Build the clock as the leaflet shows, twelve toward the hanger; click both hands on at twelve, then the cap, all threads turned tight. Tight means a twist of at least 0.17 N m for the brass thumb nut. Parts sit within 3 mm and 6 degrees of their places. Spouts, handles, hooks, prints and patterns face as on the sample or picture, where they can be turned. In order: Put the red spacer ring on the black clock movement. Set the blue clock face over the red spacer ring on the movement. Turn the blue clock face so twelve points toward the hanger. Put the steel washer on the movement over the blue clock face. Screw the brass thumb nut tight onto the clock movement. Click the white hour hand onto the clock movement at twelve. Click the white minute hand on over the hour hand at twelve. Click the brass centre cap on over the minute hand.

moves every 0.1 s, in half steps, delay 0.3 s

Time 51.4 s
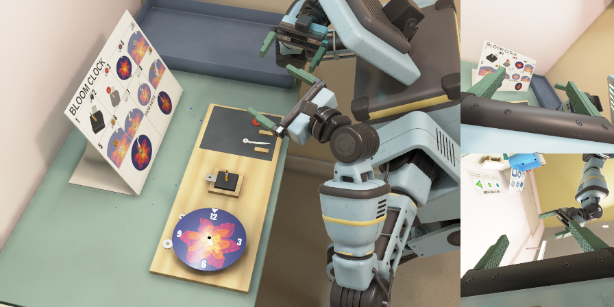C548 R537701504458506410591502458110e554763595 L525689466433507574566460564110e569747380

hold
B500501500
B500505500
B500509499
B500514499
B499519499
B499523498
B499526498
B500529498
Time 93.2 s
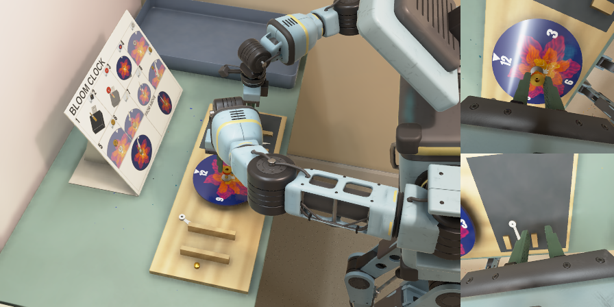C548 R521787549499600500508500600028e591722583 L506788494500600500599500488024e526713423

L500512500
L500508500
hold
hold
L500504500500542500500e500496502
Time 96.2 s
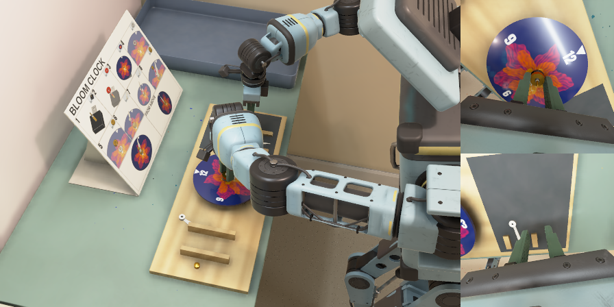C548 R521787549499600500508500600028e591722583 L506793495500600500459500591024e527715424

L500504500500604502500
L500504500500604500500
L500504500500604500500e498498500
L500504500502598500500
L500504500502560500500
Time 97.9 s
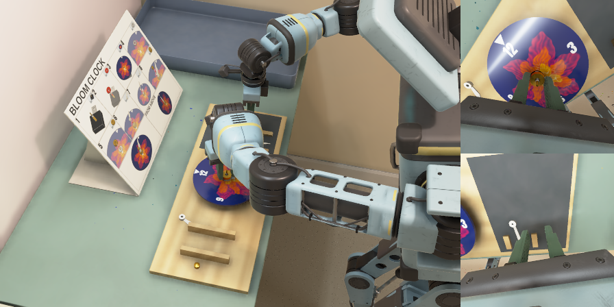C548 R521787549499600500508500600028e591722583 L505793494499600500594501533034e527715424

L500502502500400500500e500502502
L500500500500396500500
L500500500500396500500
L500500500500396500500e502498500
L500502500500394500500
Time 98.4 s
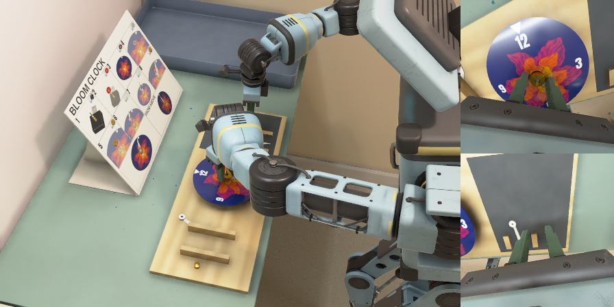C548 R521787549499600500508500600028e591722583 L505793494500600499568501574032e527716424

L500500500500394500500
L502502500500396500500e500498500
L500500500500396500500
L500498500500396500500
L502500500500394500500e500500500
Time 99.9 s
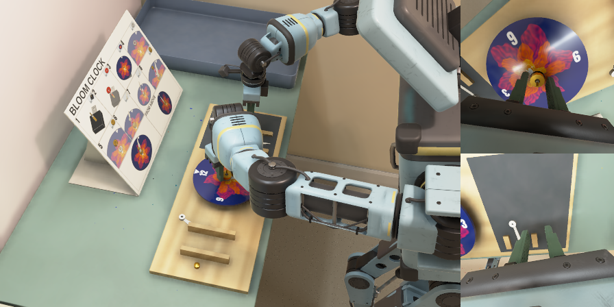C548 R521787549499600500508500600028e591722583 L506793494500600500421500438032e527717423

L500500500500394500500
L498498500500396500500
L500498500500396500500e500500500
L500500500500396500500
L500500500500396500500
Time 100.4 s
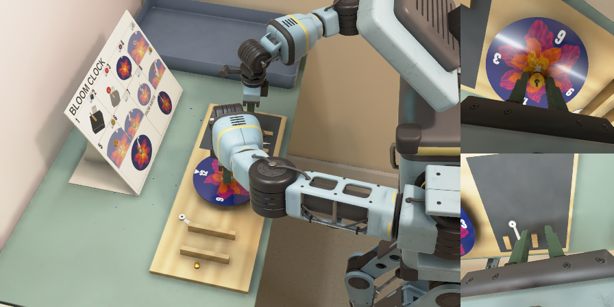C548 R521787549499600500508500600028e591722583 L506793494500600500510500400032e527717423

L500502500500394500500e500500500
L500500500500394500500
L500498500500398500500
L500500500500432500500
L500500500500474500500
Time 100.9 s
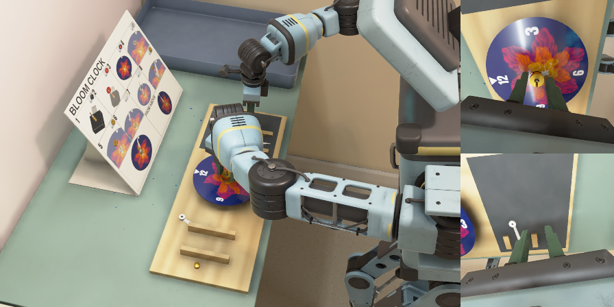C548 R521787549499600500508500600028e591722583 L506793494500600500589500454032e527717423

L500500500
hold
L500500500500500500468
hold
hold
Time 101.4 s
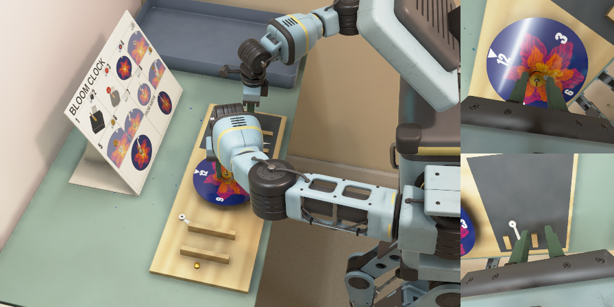C548 R521787549499600500508500600028e591722583 L506793495500600500600500503032e527718423

hold
L500500500500504500500
L500500500500536500500e500492502
L500500500500578500500
L500500500500600500500
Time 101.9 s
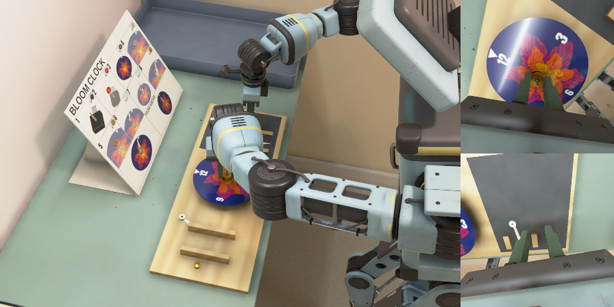C548 R521787549499600500508500600028e591722583 L506793494500600500600500503023e527718423

L500500500500604500500
L500500500500604500500e498494500
L500500500500604500500
L500500500500604500500
L500500500500604500500e500496500
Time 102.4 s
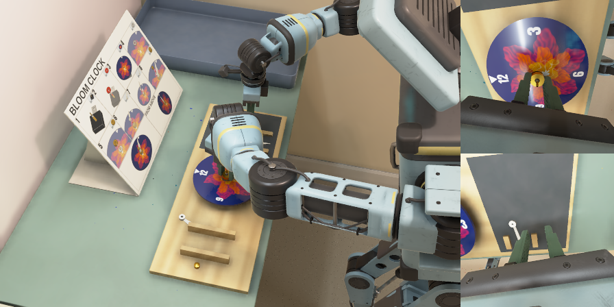C548 R521787549499600500508500600028e591722583 L506793495500600500585500447023e527717423

L500500500500606500500
L500500500500606500500
L500500500500604500500e500498500
L500500500502604500500
L500500500500606500500
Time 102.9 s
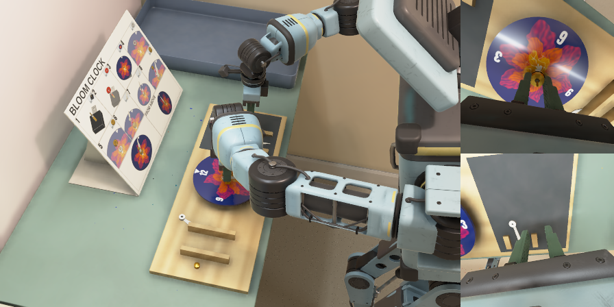C548 R521787549499600500508500600028e591722583 L506793495500600500492500400023e527716424

L500500500500606500500e502496501
L500500500500604500500
L500500500500604500500
L501502498500604500500e500498502
L501500498500606500500
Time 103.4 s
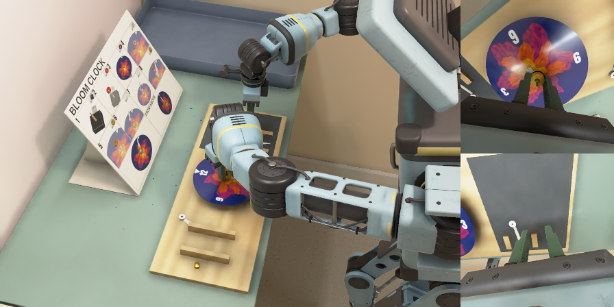C548 R521787549499600500508500600028e591722583 L506793495500600500412500453023e527716424

L500500498500606500500
L500500500500604500500
L500500500500604500500e499496502
L500500500500604500500
L500500500500606500500
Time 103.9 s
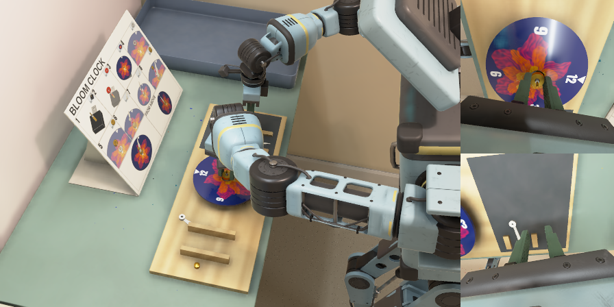C548 R521787549499600500508500600028e591722583 L506793495500600500412500548023e527716424

L500500500500606500500e500498502
L500500500500604500500
L500500500500604500500
L500500500500606500500e498498500
L500500500500606500500
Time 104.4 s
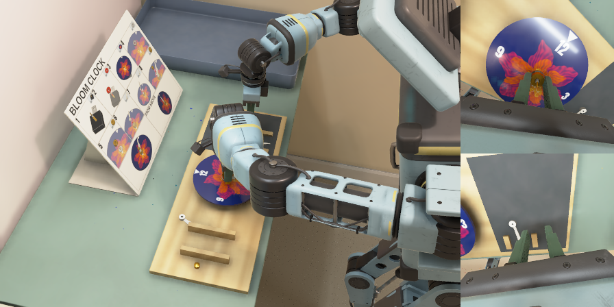C548 R521787549499600500508500600028e591722583 L506793494500600500492500600023e527716424

L500500500500604500500
L500500500500602500500e500498500
L500500500500570500500
L500500500500528500500
hold
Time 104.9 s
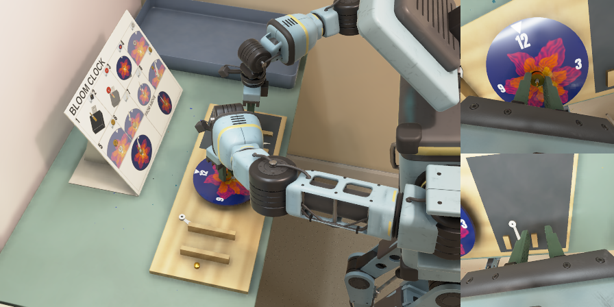C548 R521787549499600500508500600028e591722583 L506793494500600500579500561023e527716424

hold
L500500500500498500510
hold
hold
hold
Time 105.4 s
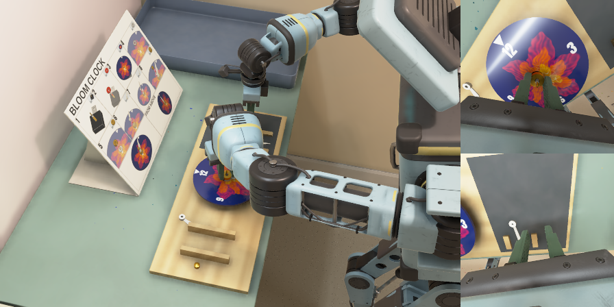C548 R521787549499600500508500600028e591722583 L506793494500600500594500533023e527716424

L500500500500498500500
L500500500500464500500
L500500500500422500500
L500500500498402500500e500496502
L500500500498396500500
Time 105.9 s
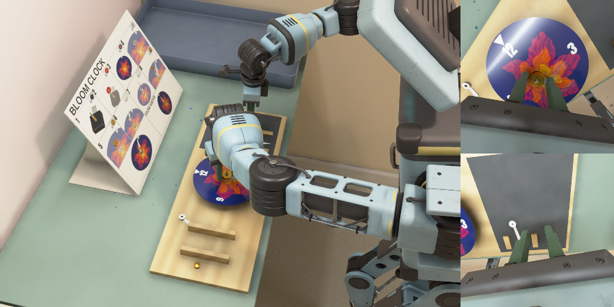C548 R521787549499600500508500600028e591722583 L506793494500600500593500538033e527716424

L500500500500396500500
L500500500500394500500e500498500
L500500498500394500500
L500500500500396500500
L500500500500396500500e502500501
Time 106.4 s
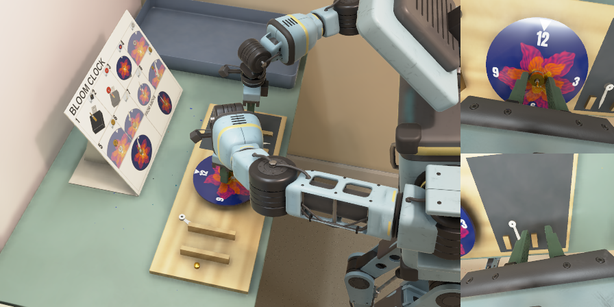C548 R521787549499600500508500600028e591722583 L506793495500600500534500594033e527716424

L500500500500396500500
L500500500500396500500
L502504500500394498500e500502502
L500500500500394500500
L500498500500396500500
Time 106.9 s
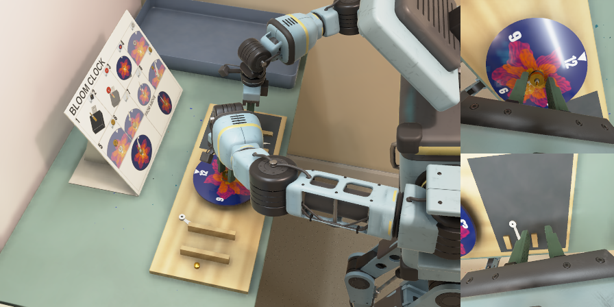C548 R521787549499600500508500600028e591721583 L506793494500600500432500573033e527716424

L500500500500396500500e500500500
L500500500500396500500
L500500500500394500500
L500502500500394498500e500500502
L500500500500396500500
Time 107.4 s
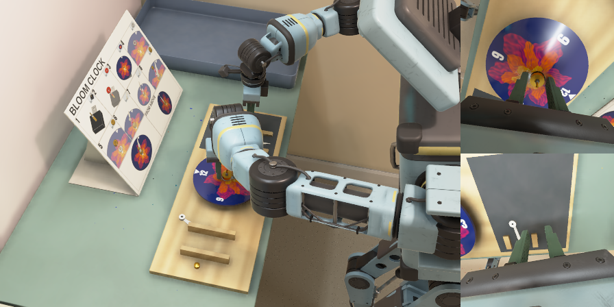C548 R521787549499600500508500600028e591722583 L506793494500600500400500493033e527716424

L500498500500396500500
L500500500500394500500
L498500500500396500500e500498502
L500500500500396500500
L500500500500394500500
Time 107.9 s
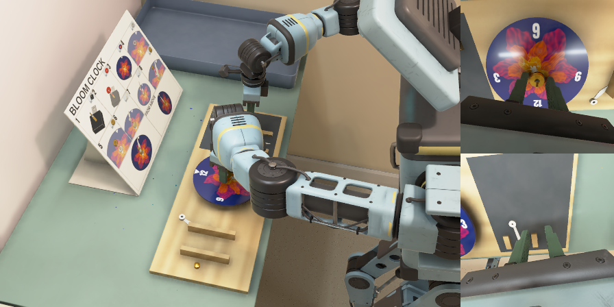C548 R521787549499600500508500600028e591722583 L506793494500600500452500412033e527717423

L502502500500396500500e498500500
L500500500500396500500
L500498502500396500500
L500500500500394500500e500500500
L500500500500394500500
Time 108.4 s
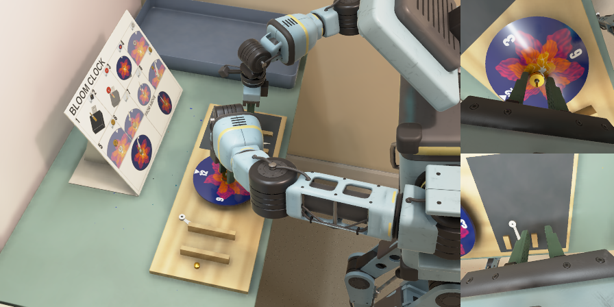C548 R521787549499600500508500600028e591722583 L506794494500600500556500417033e527717423

L500500500500398500500
L500500500500432500500
L498500499500474500500
hold
L500500500500500500500
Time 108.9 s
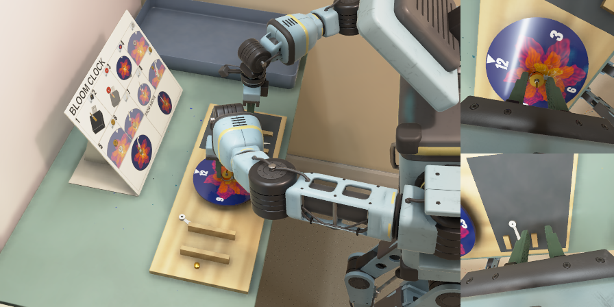C548 R521787549499600500508500600028e591722583 L506793495500600500600500498033e527718423

hold
L500500500500500500467
L500500500
hold
hold
L500500500500504500500
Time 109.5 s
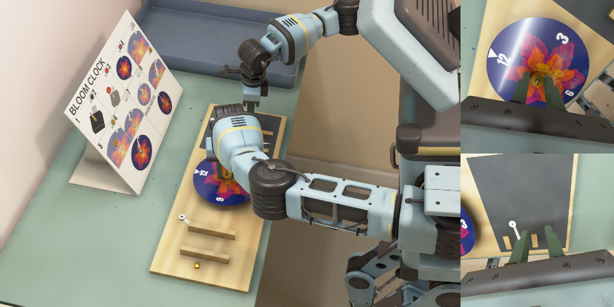C548 R521787549499600500508500600028e591722583 L506793494500600500600500504025e527718423

L500500500500536500500e500494502
L500500500500578500500
L500500500500598500500
L500500500500604500500e498496500
L500500500500604500500
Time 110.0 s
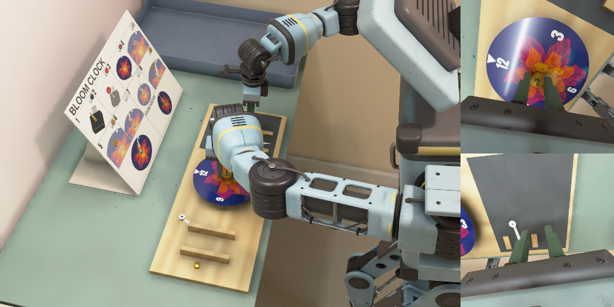C548 R521787549499600500508500600028e591722583 L505793494500600500599500484024e527717423

L502500500500604500500
L502500500500604500500e500496500
L500500500500604500500
L500500500500604500500
L500500500500606500500e500498502
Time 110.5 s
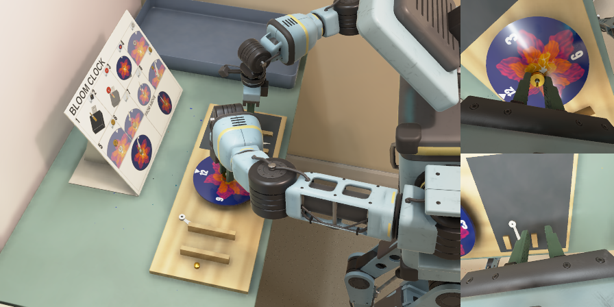C548 R521787549499600500508500600028e591722583 L506793495500600500550500413024e527717423

L500500500500606500500
L500500500500604500500
L500500500500604500500e500498502
L500500500500604500500
L500500500500606500500
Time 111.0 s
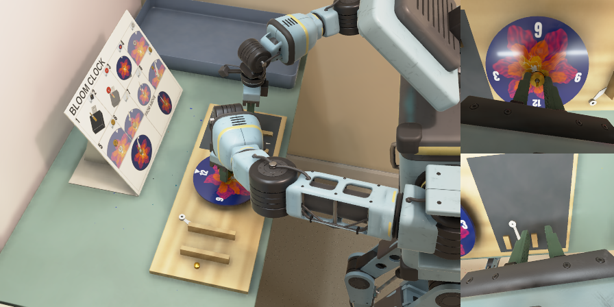C548 R521787549499600500508500600028e591722583 L506793495500600500446500416024e527717424

L501500498500606500500e499498502
L500500498500604500500
L500500498500604500500
L500500498498606500500e499498502
L500500498498604500500
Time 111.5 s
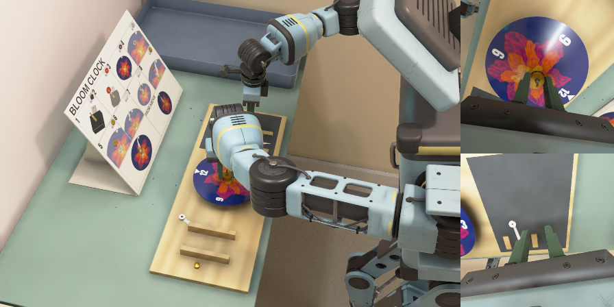C548 R521787549499600500508500600028e591722583 L506794495500600500400500500024e527716424

L500500500500604500500
L500500498500604500500e500496502
L500500500500604500500
L500500500500606500500
L500500500500606500500e500498502
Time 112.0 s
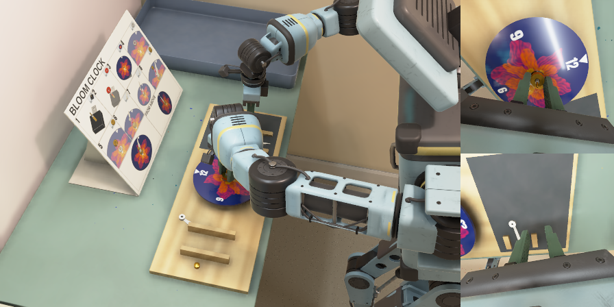C548 R521787549499600500508500600028e591722583 L506794495500600500445500583024e527717424

L500500500500606500500
L500500500500604500500
L500500500500604500500e498498500
L500500500500604500500
L500500500500602500500
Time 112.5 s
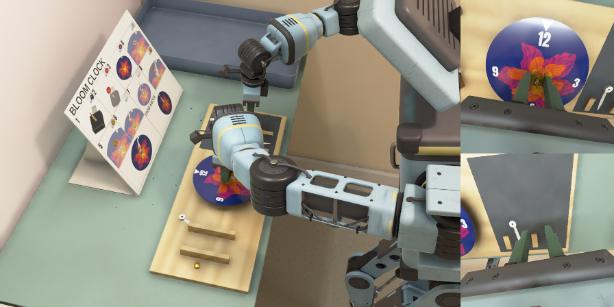C548 R521787549499600500508500600028e591722583 L505794494500600500541500591024e527716424

L500500500500570500500
L500500500500528500500
hold
hold
L500500500500498500510
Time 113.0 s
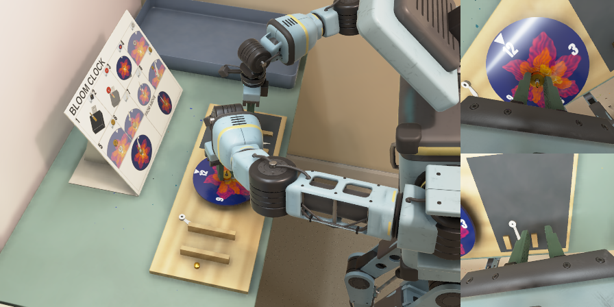C548 R521787549499600500508500600028e591722583 L505794494500600500593500536024e527716424

L500500500500498500508
L500500500500500500500
hold
L500500500500484500500e500494502
L500500500500442500500
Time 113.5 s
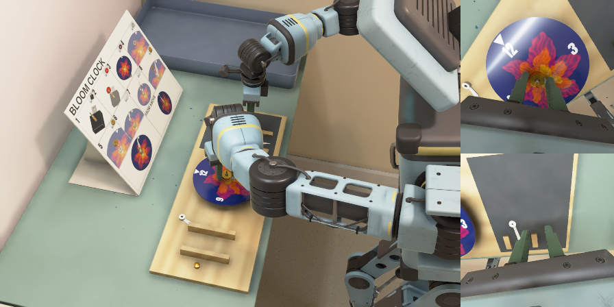C548 R521787549499600500508500600028e591722583 L505794494500600500594500534032e527716424

L500500500500410500500
L502502500500398500500e500500500
L500500500500394500500
L500498500500396500500
L500500500500396500500e500498502
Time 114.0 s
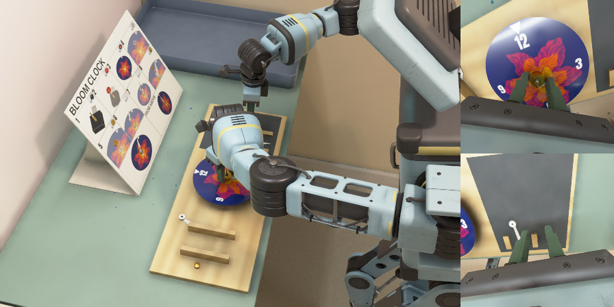C548 R521787549499600500508500600028e591722583 L506794494500600500567500574032e527716424

L500500500500396500500
L500500500500394500500
L500502500500394500500e500500502
L500500500500396500500
L500498500500396500500
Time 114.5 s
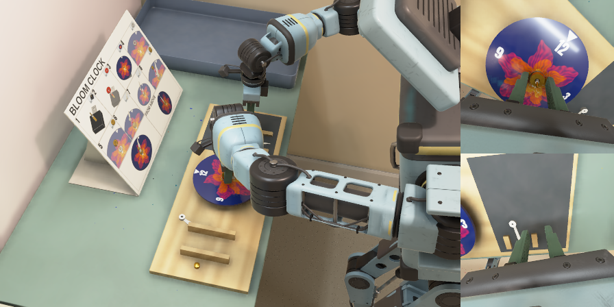C548 R521787549499600500508500600028e591722583 L505794494500600500485500599032e527716424

L502500500500394498500e498500500
L500500500500394498500
L500500500500396500500
L500500500500396500500e500500500
L500500500500396500500
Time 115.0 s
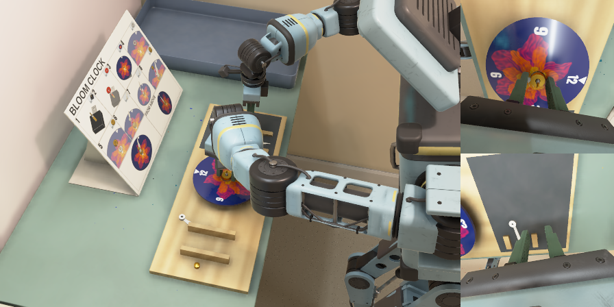C548 R521787549499600500508500600028e591722583 L506794494500600500405500531032e527716424

L500500500500396500500
L500502500500396500500e500500502
L500500500500394500500
L500498500500394500500
L500502500500396498500e500502500
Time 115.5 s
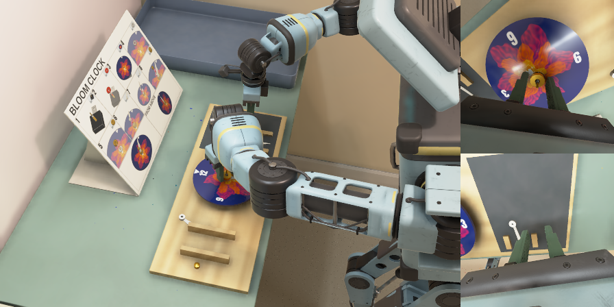C548 R521787549499600500508500600028e591722583 L506794494500600500422500438032e527717423

L500500500500396500500
L500498500500396500500
L500500500500396500500e500500500
L500500500500394500500
L500500500500394500500
